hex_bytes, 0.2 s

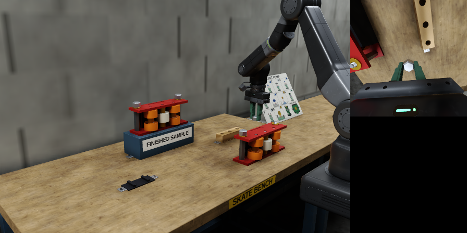R 367 401 1445, -1 100 0, -54 0 84, 28. Base. Camera 504, 0 26 96, 100 1 0

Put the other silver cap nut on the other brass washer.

86262C72780B7ED45EFFF800800800
